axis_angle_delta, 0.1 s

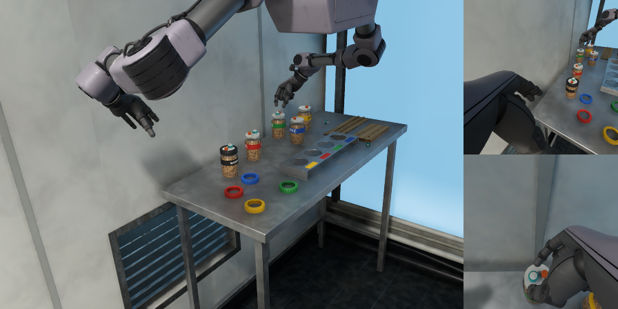R 465 -455 163, 4 48 -87, 93 -33 -14, 16, tips 15 24 125, 22 68 126, 5 43 74, -11 40 66, -27 38 59. L 351 331 321, -32 -38 -87, -77 64 0, 96, tips 15 12 123, 26 -105 124, 5 -106 125, -16 -106 122, -40 -102 103. Base. Camera -558 982 687, 63 -67 -39, -75 -66 -7

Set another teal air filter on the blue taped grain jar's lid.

right position: -2.0 0.7 0.5; rotation: -0.45 0.09 -0.89 16.5; gripper: 1.6; thumb: 0.0 0.0 0.0; index: 0.0 0.0 0.0; middle: 0.0 0.0 -0.1; ring: 0.0 0.1 -0.1; little: 0.0 0.0 0.0
left position: 0.0 0.0 0.0; thumb: 0.0 0.0 0.0
base: 0.0 0.0 0.0
